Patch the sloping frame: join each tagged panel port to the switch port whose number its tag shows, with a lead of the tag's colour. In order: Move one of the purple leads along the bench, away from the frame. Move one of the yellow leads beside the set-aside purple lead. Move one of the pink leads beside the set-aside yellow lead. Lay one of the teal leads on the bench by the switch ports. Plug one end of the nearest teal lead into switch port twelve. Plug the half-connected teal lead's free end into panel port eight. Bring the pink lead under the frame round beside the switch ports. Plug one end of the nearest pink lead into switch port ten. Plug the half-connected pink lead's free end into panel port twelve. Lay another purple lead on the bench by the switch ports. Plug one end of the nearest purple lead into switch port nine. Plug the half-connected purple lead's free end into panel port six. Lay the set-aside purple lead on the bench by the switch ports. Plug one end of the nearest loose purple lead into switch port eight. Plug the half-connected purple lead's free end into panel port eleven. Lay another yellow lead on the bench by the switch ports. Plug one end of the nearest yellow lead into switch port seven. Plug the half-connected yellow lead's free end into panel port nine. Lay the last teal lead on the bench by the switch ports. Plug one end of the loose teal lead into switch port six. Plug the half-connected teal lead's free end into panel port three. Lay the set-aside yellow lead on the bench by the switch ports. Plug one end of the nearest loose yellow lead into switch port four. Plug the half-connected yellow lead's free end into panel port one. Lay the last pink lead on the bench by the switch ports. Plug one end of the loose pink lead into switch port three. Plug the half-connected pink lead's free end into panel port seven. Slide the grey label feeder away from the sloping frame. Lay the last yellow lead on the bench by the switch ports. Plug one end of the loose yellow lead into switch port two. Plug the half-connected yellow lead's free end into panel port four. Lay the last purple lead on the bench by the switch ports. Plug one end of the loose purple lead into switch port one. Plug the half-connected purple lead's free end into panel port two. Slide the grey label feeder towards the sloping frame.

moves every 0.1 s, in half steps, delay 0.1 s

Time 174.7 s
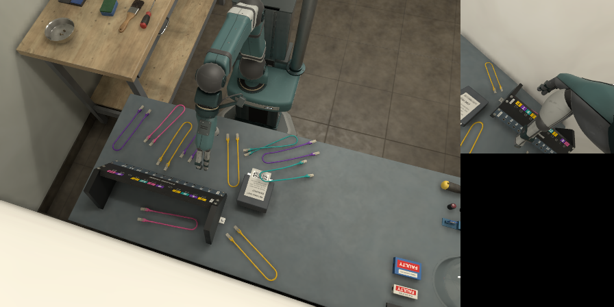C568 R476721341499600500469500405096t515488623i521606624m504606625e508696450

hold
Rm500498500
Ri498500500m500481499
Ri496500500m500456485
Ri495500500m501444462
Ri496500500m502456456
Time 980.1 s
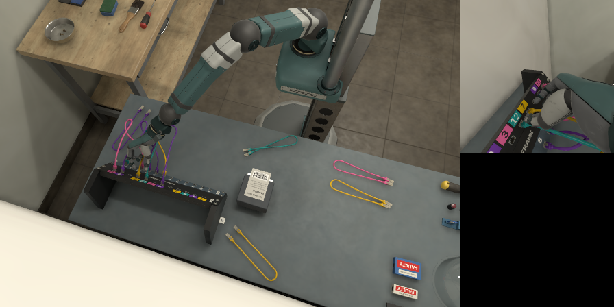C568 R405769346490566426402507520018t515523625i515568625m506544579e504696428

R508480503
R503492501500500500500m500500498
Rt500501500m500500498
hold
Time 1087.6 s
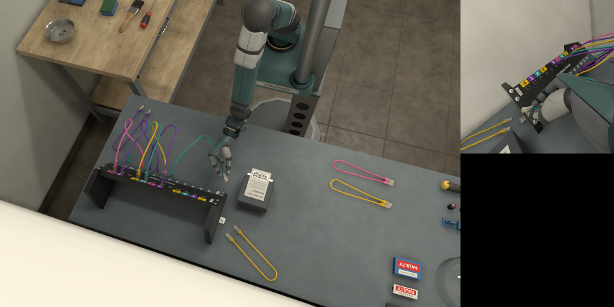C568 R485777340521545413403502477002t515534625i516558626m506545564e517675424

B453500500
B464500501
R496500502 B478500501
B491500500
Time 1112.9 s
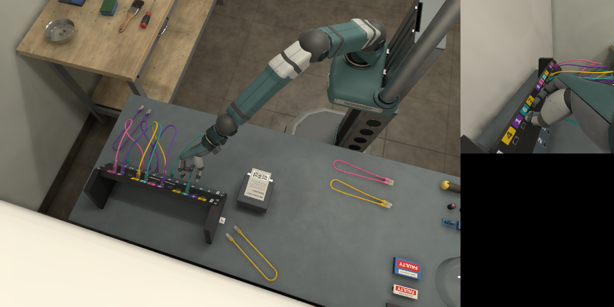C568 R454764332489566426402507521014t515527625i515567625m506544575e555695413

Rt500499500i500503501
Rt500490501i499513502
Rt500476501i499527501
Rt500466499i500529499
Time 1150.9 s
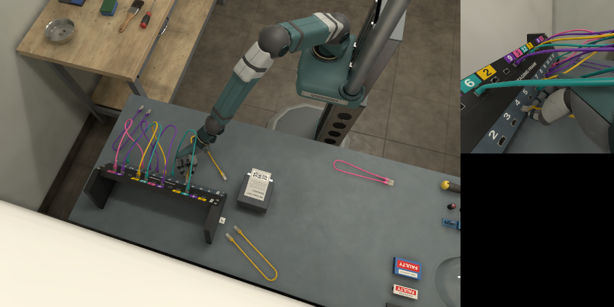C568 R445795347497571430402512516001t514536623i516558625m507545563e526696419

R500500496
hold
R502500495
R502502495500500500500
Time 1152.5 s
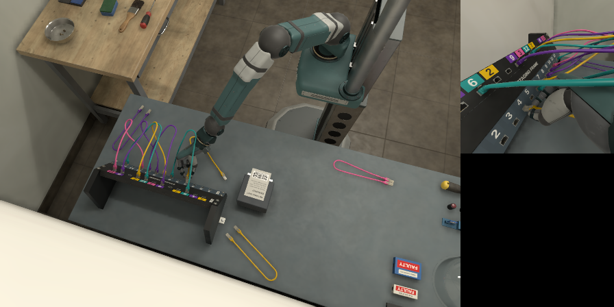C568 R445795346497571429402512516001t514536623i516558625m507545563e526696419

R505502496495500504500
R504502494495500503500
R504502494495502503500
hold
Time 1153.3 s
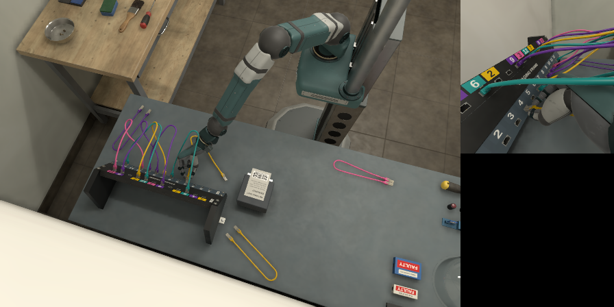C568 R445795345494567426402510517001t515536623i516559625m507545563e526696419

hold
hold
R502502495
R502504495
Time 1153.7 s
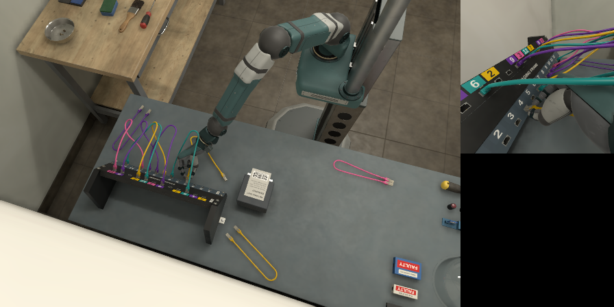C568 R445795345494567426402510517001t515536623i516559625m507545563e526696419

hold
hold
hold
R502502495
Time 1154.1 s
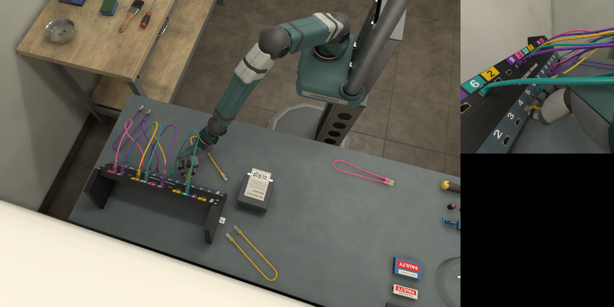C568 R445795345494567426402510517001t515536623i516559625m507545563e526697419

R501500493
hold
R501500493
hold
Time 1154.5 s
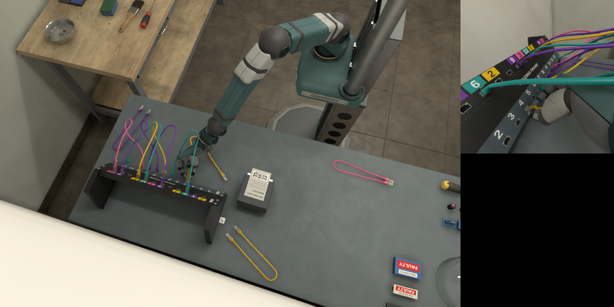C568 R445795345494567426402510517001t515536623i516559625m507545563e526697419

hold
hold
hold
hold
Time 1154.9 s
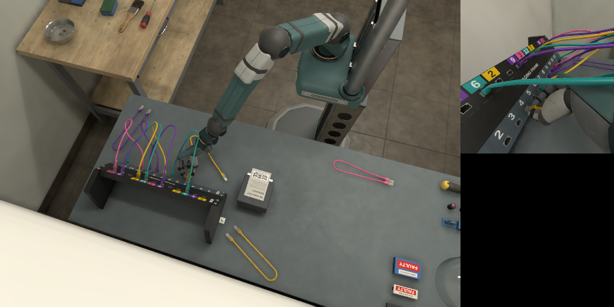C568 R445795345494567426402510517001t515536623i516559625m507545563e526697419

Rt502513496
Rt501506498i501493498
R501500497t500499500i500501500
Rt500498500i500503500
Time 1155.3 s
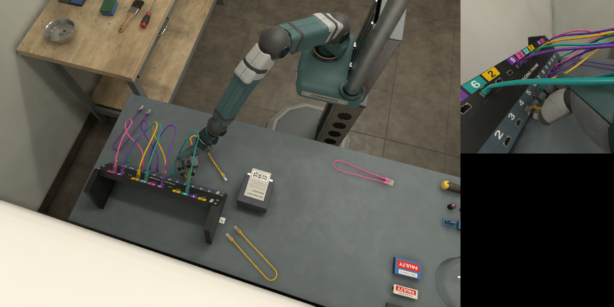C568 R445795345494567426402510517001t515536623i516559625m507545563e526697419

R502500499t500498500
R503500501496502502500
R503500507493504503500
R502502510491504504500
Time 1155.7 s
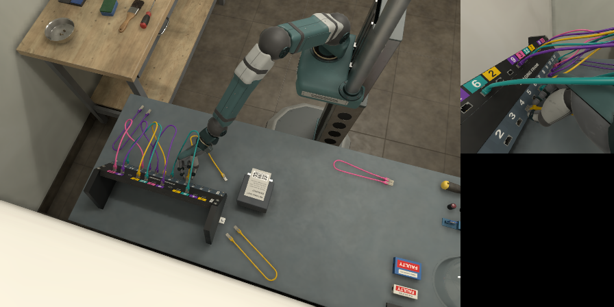C568 R445795344494566425402510517005t515534623i516562625m507545563e526697419

R503502512489504505500
R505502511489504505500
R505502511491504504500t500498500i500501500m500499505
R502502510493504503500m500499506
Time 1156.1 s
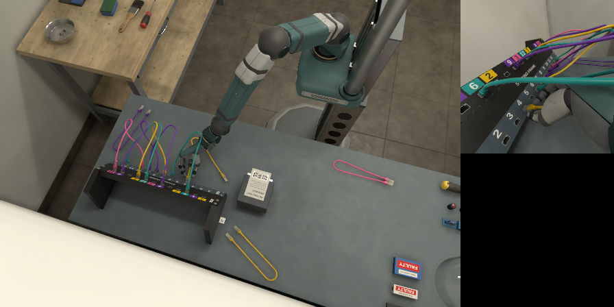C568 R446795346490561422402508519005t515533623i516562625m507545563e526697419

R501502506495502503500m500499506
R501502502496502502500t500498501m500500507
Ri499500500m499500508
Rm499501508
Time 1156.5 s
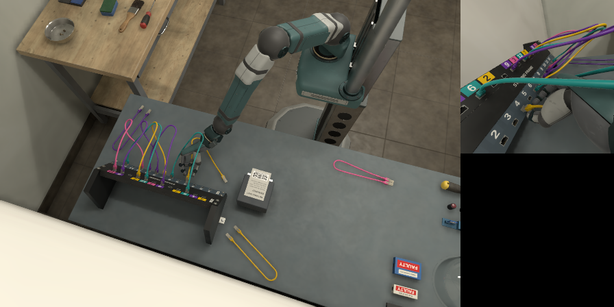C568 R446795348487557419402507521007t515531623i516563625m507543569e526697419

R500500500t501504500i500497500
Rm500501501
Rt500505500i500496500m500500499
Rt500504500i500496500
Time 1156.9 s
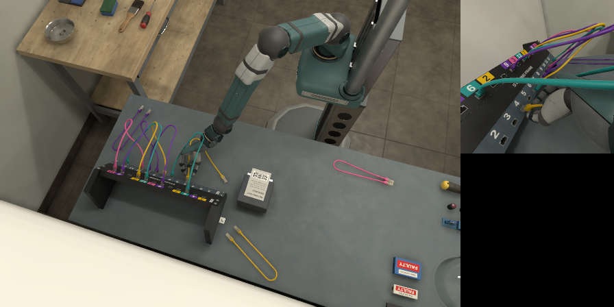C568 R446795348486557419402507521004t515533624i516561625m506544576e526697419

Rt500503500
Rt500504500i500496500
Rt500504500i500501500
Rt500504500i500501500
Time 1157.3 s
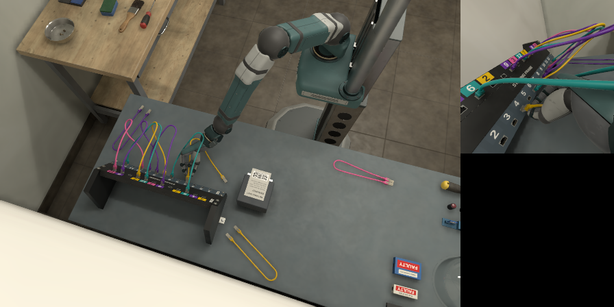C568 R446795348486557419402507521000t515537624i516558625m506543574e526697419

Rt500502500
Rt500502499i501495499
Rt500506497i501490497m500500498
Rt501509496i502488496m500500497
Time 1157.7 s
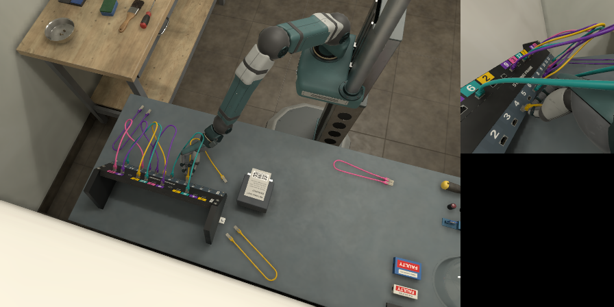C568 R446795348486557419402507521000t515539624i516559625m506543574e526697419

Rt501507497i502491497m500500497
Rt501507498m500500497
Ri501491497m500500497
R502496495m500500497
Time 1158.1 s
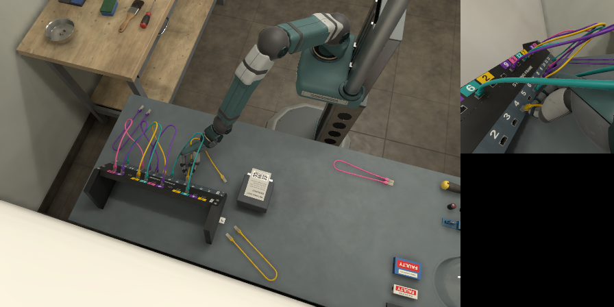C568 R446795348486557419402507521000t515540623i517557625m506543570e526697419

R501494493t501508497m500500497
R503494492500500500500m500500497
R502496490t501509497i502490497m500500497
R500498491m500500497
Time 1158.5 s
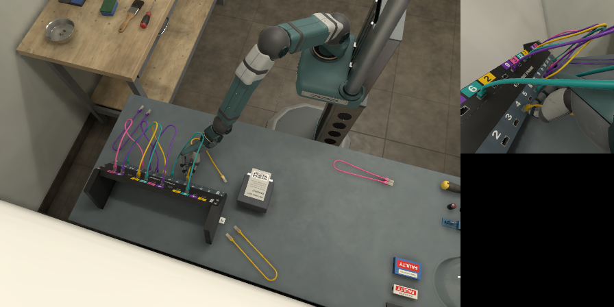C568 R446795347487557419402507521000t515540624i516556625m506543567e526697419

R500500491500500500500m500501498
R499502489
R499504489
R499504489
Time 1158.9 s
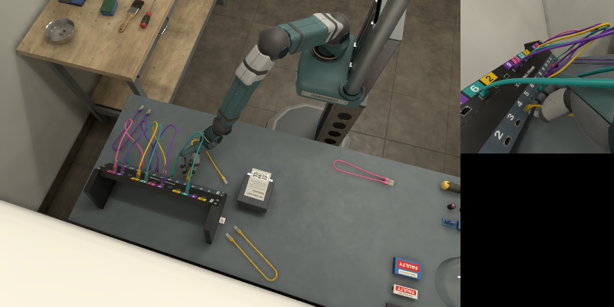C568 R446795346487557419402507520000t515539624i516556625m506544564e526697419

R500504487500500500500
hold
hold
hold
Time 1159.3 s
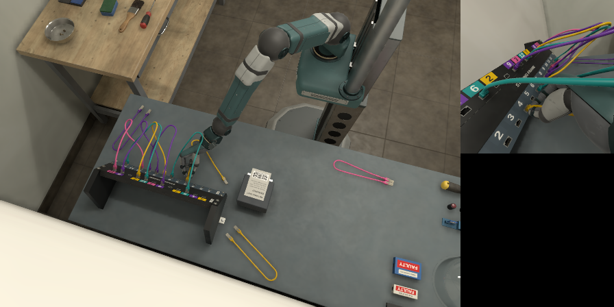C568 R446795346487557419402507520000t515539624i517554625m506544563e526698418

R502500495
R503496501
R501496502
R503496501
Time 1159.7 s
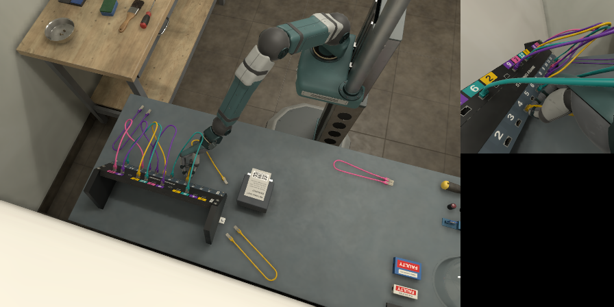C568 R446795346487557419402507520000t515539624i517555625m506544563e526697419

R503496501498500501500
hold
R502496499
R501498502
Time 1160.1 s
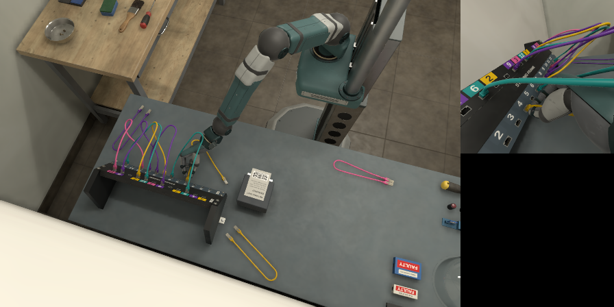C568 R446795346487557419402507520000t514539624i516556625m506545563e526697419

hold
hold
hold
Rm500501499
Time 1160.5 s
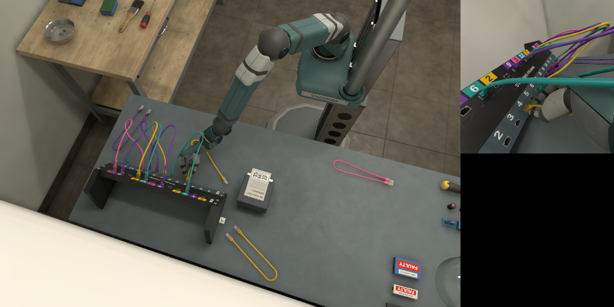C568 R446795346487557419402507521000t514539624i517556625m506545563e526697419

R503494501t501506498i500494498m500500501
R504482500t501497499i500503499m500498504
R507468501t501489500i499510500m500499509
R512454503t501487501i499510500m500499506
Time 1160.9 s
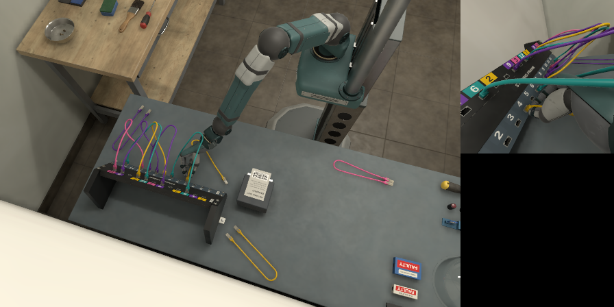C568 R446794346487557419402507521000t514539624i516557625m506544564e526696419

R516454506
R515458504m500500502
R514466502t500499500m500500502
R509480500m500500502
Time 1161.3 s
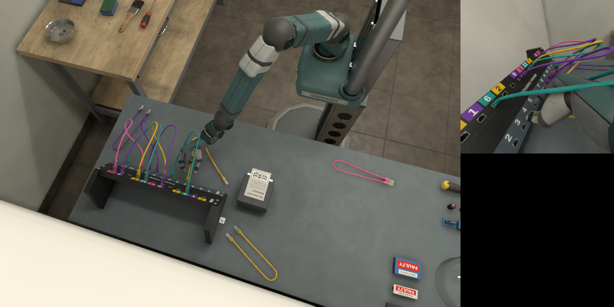C568 R449784347487556418402507520013t515527625i515566625m506543571e530689421

Rm500500502
Rm500500502
R500500500500500500500
hold
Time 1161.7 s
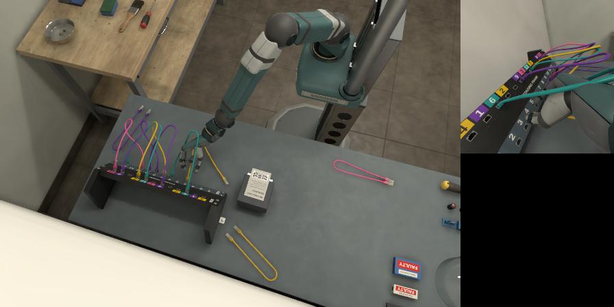C568 R450782347488556418402507520013t515527624i515567626m506543573e531687422

hold
R501480502
R501458502
R506432508
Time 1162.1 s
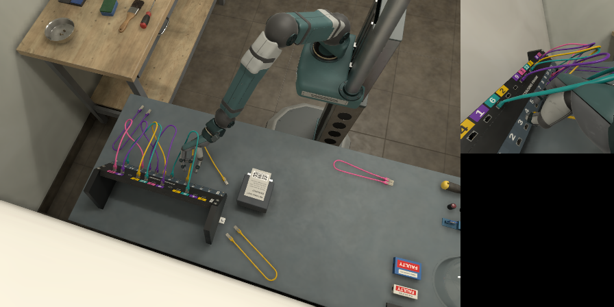C568 R450781347488556418402507520013t515527624i515567626m506543574e531686422

R517418516
R535410532501500502500
R553412548504498503500
R560408558504498505500
